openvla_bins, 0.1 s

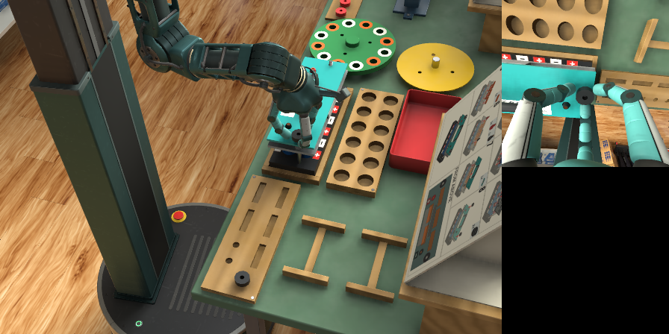R 99 -69 1399, 8 67 73, -69 57 -45, 32, tips 0 -27 152, 20 12 152, -20 11 152. Base. Camera 1114, -8 -67 -74

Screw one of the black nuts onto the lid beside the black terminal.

128 128 128 127 116 116 41 128 129 128 127 127 128 129 127 128 128 128 128
